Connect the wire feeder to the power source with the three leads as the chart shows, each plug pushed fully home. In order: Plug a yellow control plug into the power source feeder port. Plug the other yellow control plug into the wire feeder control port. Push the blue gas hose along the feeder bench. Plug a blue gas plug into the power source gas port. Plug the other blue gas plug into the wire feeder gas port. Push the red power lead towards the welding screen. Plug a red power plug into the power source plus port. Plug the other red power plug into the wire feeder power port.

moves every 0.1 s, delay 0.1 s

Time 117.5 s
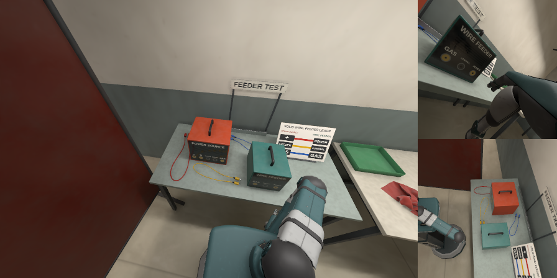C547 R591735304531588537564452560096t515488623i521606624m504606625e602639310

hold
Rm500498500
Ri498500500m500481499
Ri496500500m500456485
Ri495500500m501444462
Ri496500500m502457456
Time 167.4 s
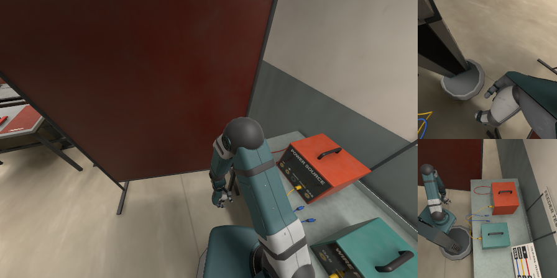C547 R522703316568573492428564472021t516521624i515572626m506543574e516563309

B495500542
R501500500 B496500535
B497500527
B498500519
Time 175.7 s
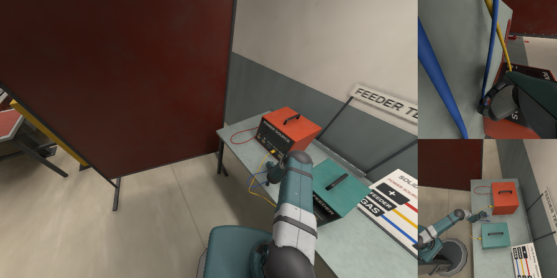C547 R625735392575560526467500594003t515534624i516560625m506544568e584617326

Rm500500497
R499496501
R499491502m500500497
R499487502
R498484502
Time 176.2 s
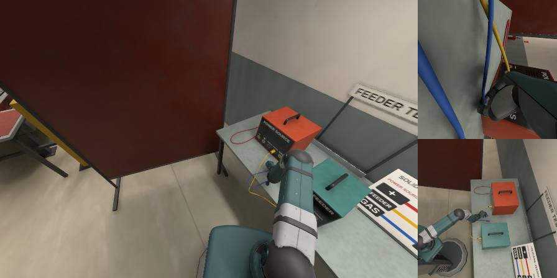C547 R625732393575560526467500594003t515534624i516560625m507544565e584614326

R497479505499499500500m500501498
R495475508496498500500
R491475513491495500500
R488478517487493500500
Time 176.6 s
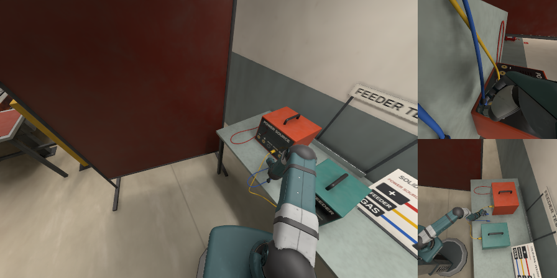C547 R623723396574561526464504593004t515534624i516560625m507545563e581603326

R492489517487494500500
R498499515490496500500
R503507510494498500500
R505509506
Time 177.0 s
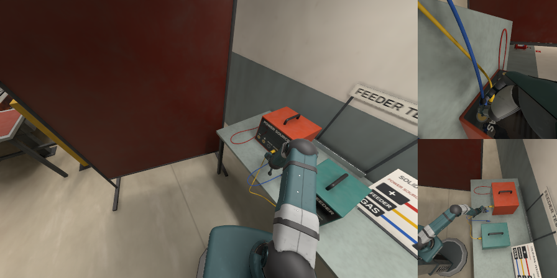C547 R621720402573565522457519588004t515534624i516560625m507545562e579602326

R503506503
R501502501
hold
hold
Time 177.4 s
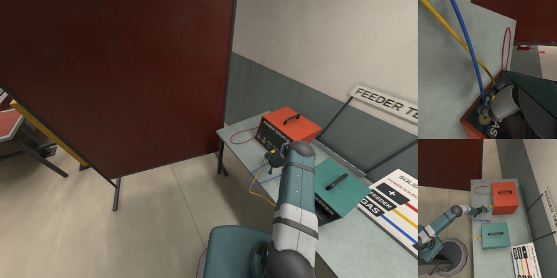C547 R622722403573565521457520588004t515534624i516560625m507545562e580604327

hold
R504499502501500500500t505536482i507465481
R508499504502501499500t505537481i507464480
R509500505502500498500
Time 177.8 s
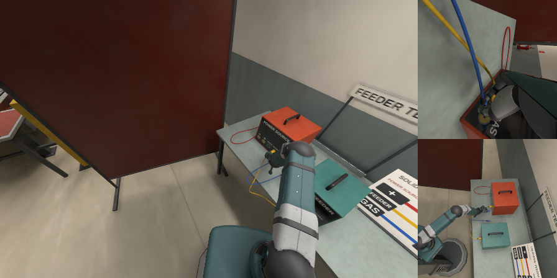C547 R624722404573565521458519589003t515534624i516560625m507545562e580604327

R508500504i507464479
R507500503500500499500
R506500503
R506500503
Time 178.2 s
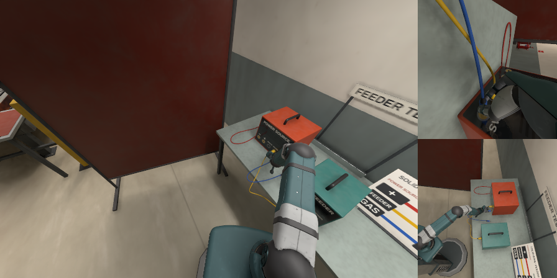C547 R627722405574563522458519589003t515534624i516560625m507545562e581607326

R506499504499500500500
R506499503
R506500503
R505500503500500499500
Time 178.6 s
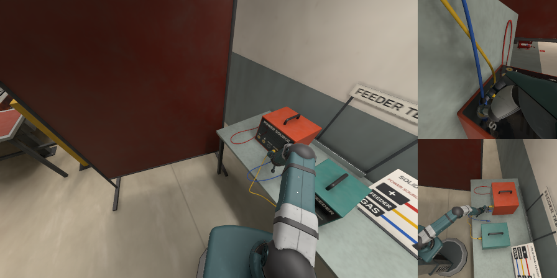C547 R630722407575563521458520589003t516534624i516560625m507545562e582607326

hold
hold
hold
hold
R503500502
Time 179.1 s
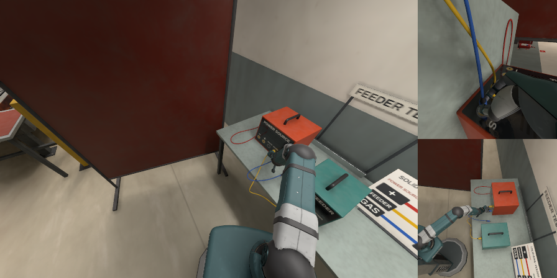C547 R630722407575563521458520588003t516534624i516560625m507545562e582608326

R505500503
R508499505499500500500
R509499505
R510498505500500499500
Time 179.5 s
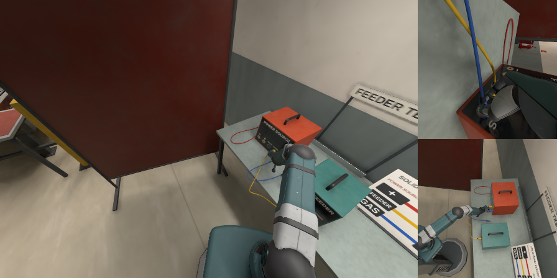C547 R631721407575563520458521588003t517534624i516560625m507545562e583608326

R508499505
R507499504
R508499504
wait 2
R504500502
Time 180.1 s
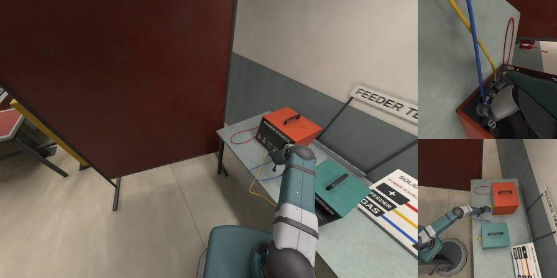C547 R632721408575563520458522588003t518534624i517560625m507545562e583609326

R501501500
R499501499501500501500
R498501499501501501500
R498501499
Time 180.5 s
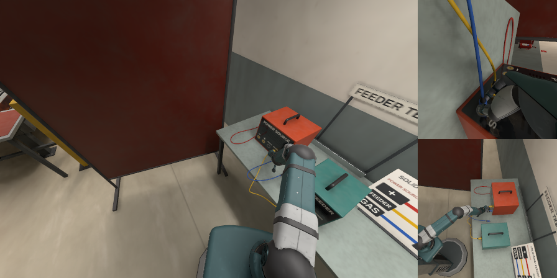C547 R630722407575563521458521588003t516534624i516560625m507545562e582608326

hold
R498500499
hold
Rt504529487i505471486
R499500500t501510497i501490497
Rt500499500i500501500
R500500500t500497500i500503500
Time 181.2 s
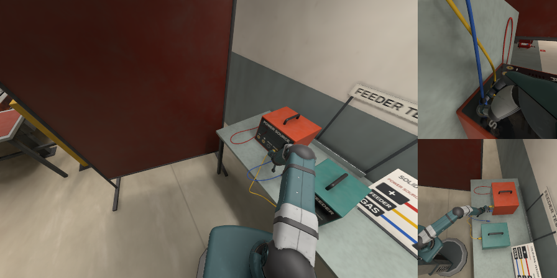C547 R630722407575563521458520589004t515533624i516560626m507545562e582608326

R501500500t500496500i500505500
Rt500491500i500509500m500499505
R499499500m500499504
R494495498500499500500t500495500i499504500m500499509
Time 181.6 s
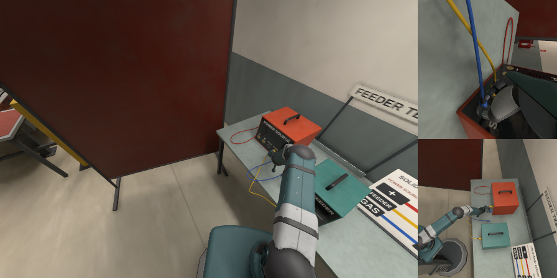C547 R631722407575563521458520589014t515527624i516568626m507544565e582608326

R489491496t500499500
R485487495500498500500m500500506
R483482494500498500500m500500502
R479474493500497500500m500500502
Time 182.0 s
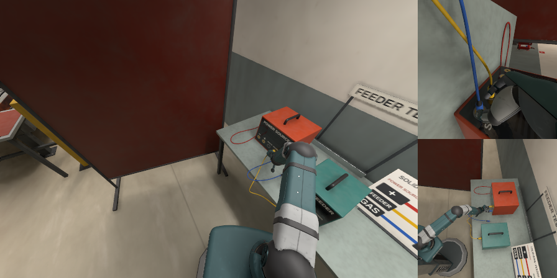C547 R625717406574563522456520588018t515524624i515570626m507543572e580601326

R477469490500497500500
R482475479503500500500
R491489467505504502500
R501507460507507502500
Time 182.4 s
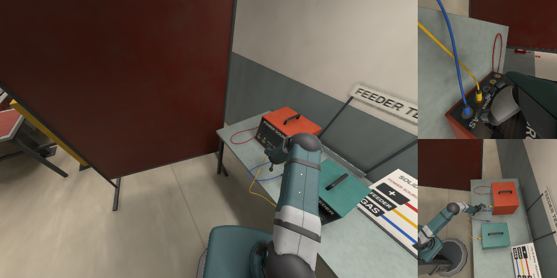C547 R617707399574562526455518587018t515524624i515570626m507543574e577587323

R507522458508508502500
R509528460508508502500
R510527463508508502500
R509522469507507501500
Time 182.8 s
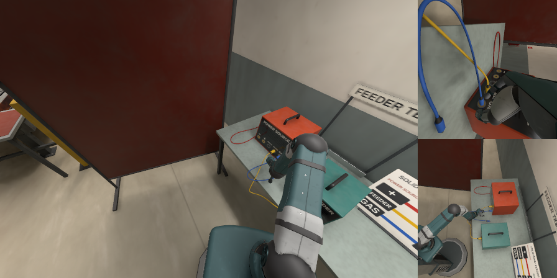C547 R619715382575562524465506593018t515524624i515570626m507543574e582594323

R507517476505505501500
R504509487
hold
R501500499500500500500
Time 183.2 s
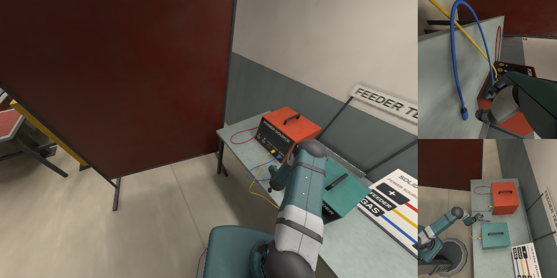C547 R621721374575562523471500596018t515524624i515570626m507543574e585598323

hold
R502501500
R508504501500501500500
R516507503500502499500
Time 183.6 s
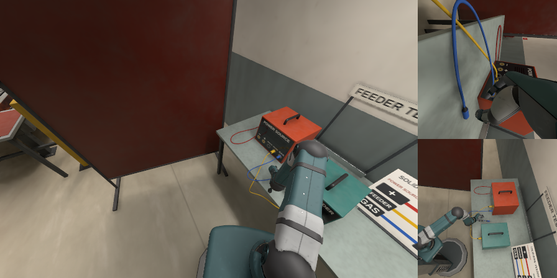C547 R622722374576562523472500596018t515524624i515570626m507543574e586599323

R521510505500503499500
R522512505500503500500
R521514505500503500500
R519517504500502499500
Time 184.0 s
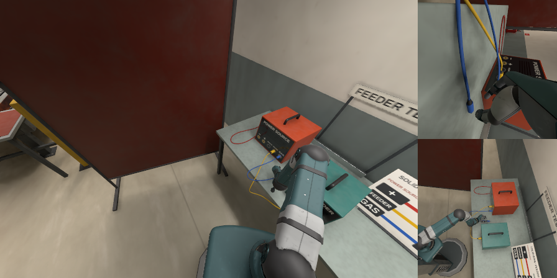C547 R631727376577561519476500597018t515524624i515570626m507543574e590605322

R513517503500502499500
R507515502
R503512501
R501510500
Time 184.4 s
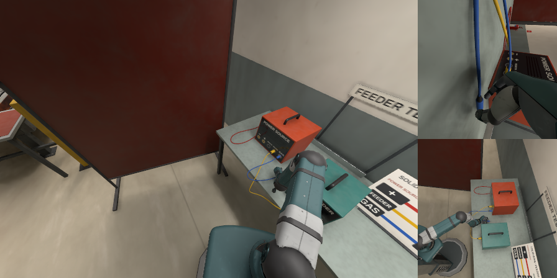C547 R636733377578560518477500597018t515524624i515570626m507543574e592613321

hold
R500502500
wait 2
Rt500505500i500494500
hold
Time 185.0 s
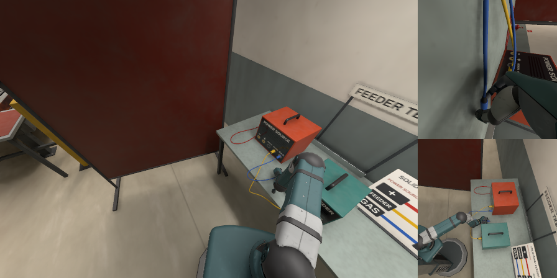C547 R636735377578560518477500597017t515524624i515570626m507543574e592614321

Ri500493500
Rt500504500i501493500
Rt500504500i501493500
Rt500504500i501493500
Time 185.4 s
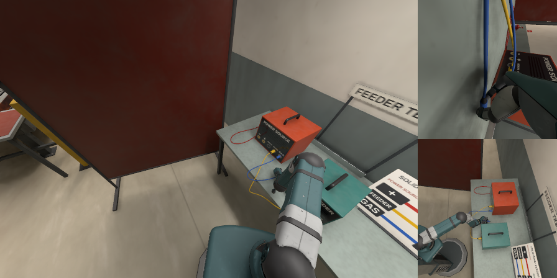C547 R636735377578560518477500597008t515530624i515562626m507543574e592614321

Rt500500499i500497499
Rt501512496i502486495m500500499
Rt502524491i504476489m500500497
Rt504532486i506470484
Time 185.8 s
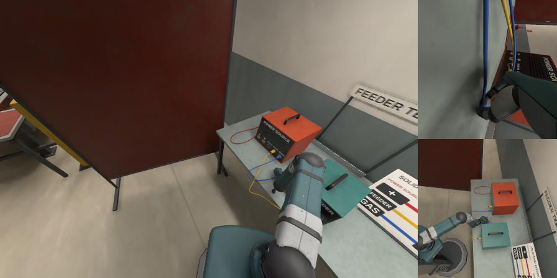C547 R636735377578560518477500597005t515530624i516558626m507543573e592614321

Rt504531487m500500497
Ri503470484m500500497
Rm500500497
Rm500500497
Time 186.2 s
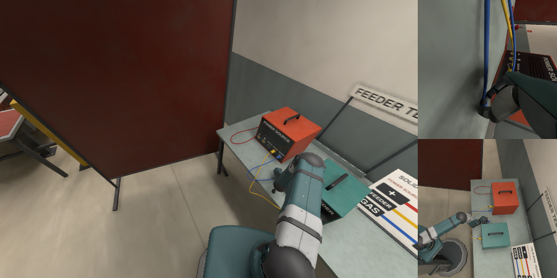C547 R636735377578560518477500597004t514532624i517558625m507543569e592614321

hold
R500499500t506531487m500500497
R499494499
R498488499
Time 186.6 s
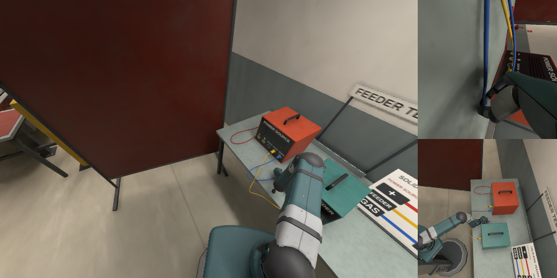C547 R635734377578560518477500597004t514532624i517558625m507543566e592613321

R497482498t506531487i505471485m500501498
R495479495
R488477488498498499500
R479479480495496498500t506531487m500501498
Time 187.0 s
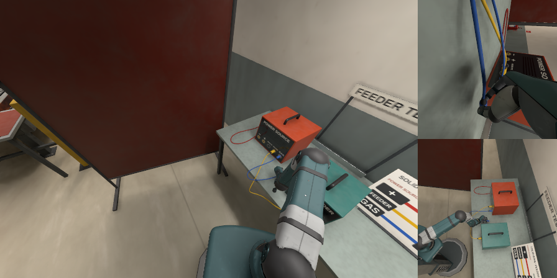C547 R632725374578560518476501597004t514532624i517558625m507544564e590604321

R469483472493494498500
R462488465491492497500
R460491461489491496500
R463494459488491496500
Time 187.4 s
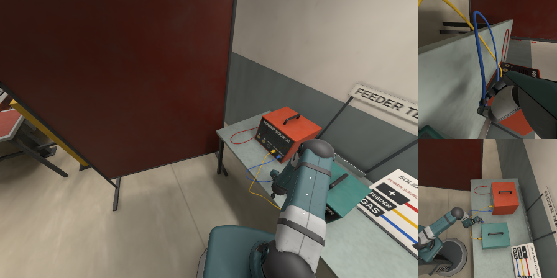C547 R617719361578559520466514593005t515532624i516558625m507545562e586593321

R470495454487491496500
R479496450486492495500
R496498448484495495500
R511500449484498496500
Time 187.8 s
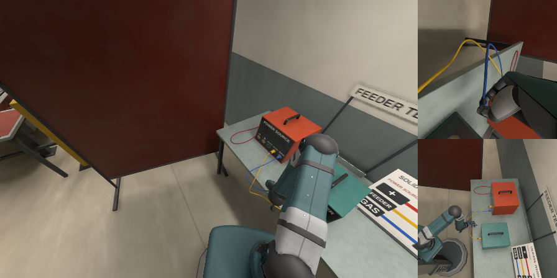C547 R608717341580558517457535584005t516532624i516558625m507545562e586586318

R518503457486500497500
R519506469489501499500
R517511484493501499500
R513513496497501500500
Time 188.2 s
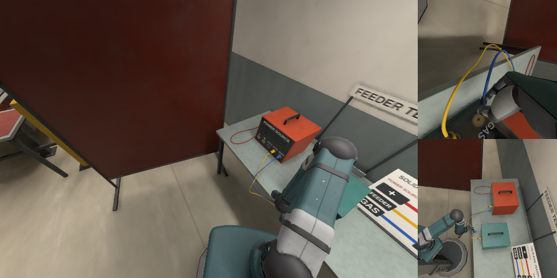C547 R615720327581558507459549577005t516532624i516558625m507545562e593586313

R508509501499501500500
hold
hold
hold
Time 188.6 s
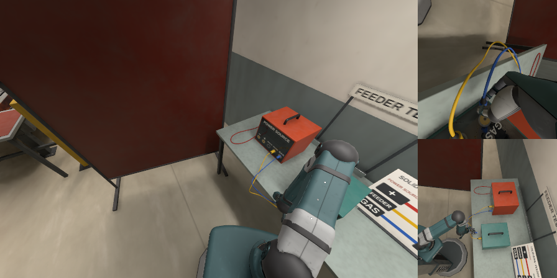C547 R617722327582558506459549577005t516532624i516558625m507545562e594588313

R504500502499497497500t505534484i506468482
R508500505499495494500t505536482i507466480
R509500505499494494500t505537482i507465480
R507500504498495495500
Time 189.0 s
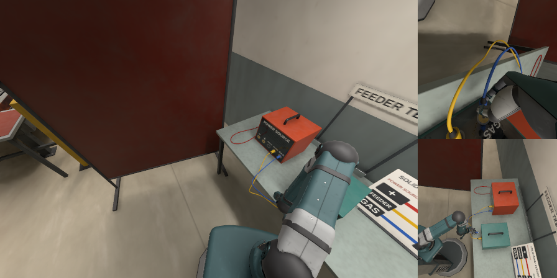C547 R620722329585552510458553574004t517532624i516558625m507545562e595589313

R506500504499497497500
R506500504
R506500503499500499500
R506499503
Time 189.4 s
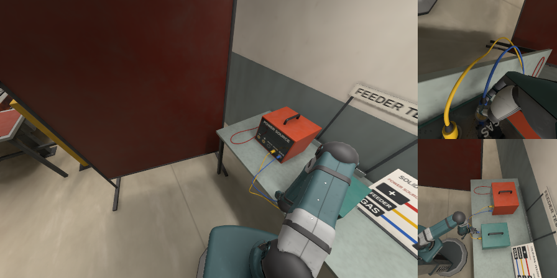C547 R622722330586550511458555572004t517532624i516558625m507545562e596589312

R506499504
R507499503
R506499502
hold
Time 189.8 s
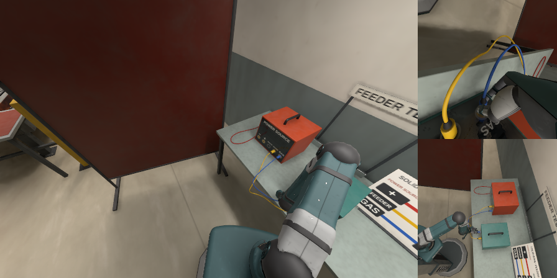C547 R624722331586550511458556572004t517532624i516558625m507545562e596589312

hold
hold
R504500501
R506499502
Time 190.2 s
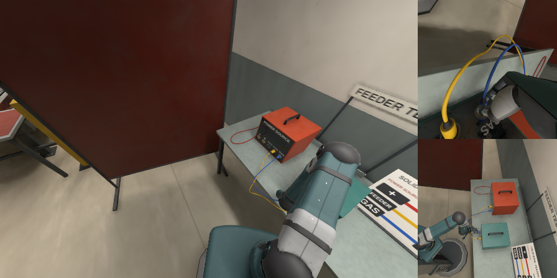C547 R624722331586550511458556572004t517532624i516558625m507545562e596589312

R509498504500500499500
R510498505
R510498505500500499500
R510498505t502536482i507464479
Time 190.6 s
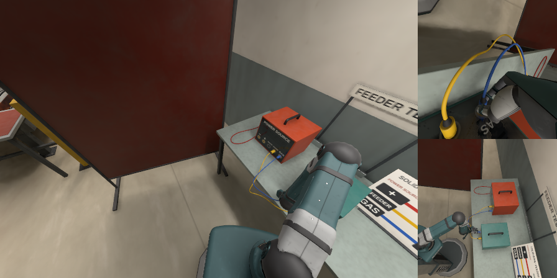C547 R626722332586550511458557571004t518533624i516558625m507545562e597588312

R509498503
R508498503
hold
hold
R504500502
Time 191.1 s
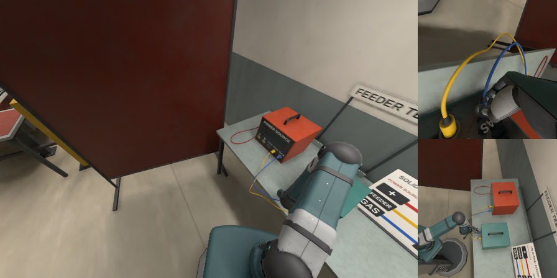C547 R626722332586550511458557571004t518533623i516559626m507545562e597588311

R501501500
R499501499501500500500
R498500498
R498500498
